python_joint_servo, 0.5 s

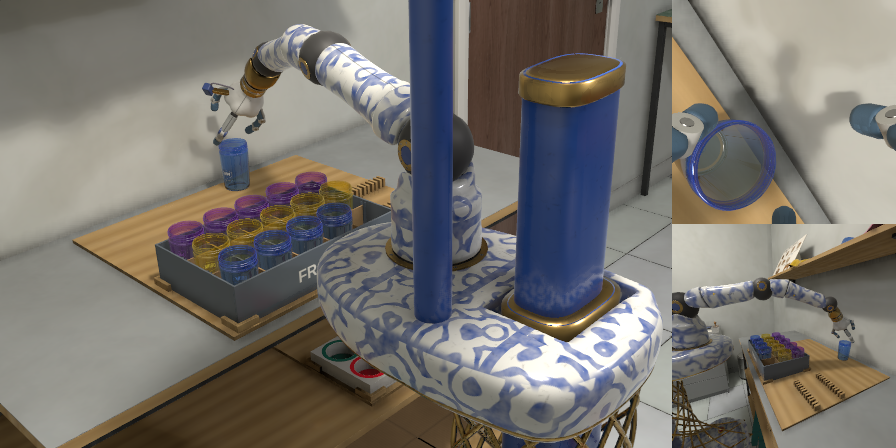R joints 13 73 -14 37 44 34 17, 851 -196 162, 69 1 -72, 38 -86 34, 92, tips 0 -54 147, 47 27 146, -46 27 147. Torso joints 588. Base. Camera -712 924 803, 66 -61 -43, -70 -72 -5
arm.servo_j([0.235, 1.267, -0.249, 0.651, 0.775, 0.589, 0.293])
arm.gripper.move(0.092)
arm.move_thumb(0.000, -0.054, 0.147)
arm.move_index(0.047, 0.027, 0.146)
arm.move_middle(-0.046, 0.027, 0.147)
torso.move(0.588)
base.move(0.000, 0.000, 0.000)

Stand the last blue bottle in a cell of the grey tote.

arm.servo_j([0.237, 1.292, -0.244, 0.636, 0.777, 0.571, 0.289])
arm.move_middle(-0.047, 0.027, 0.147)
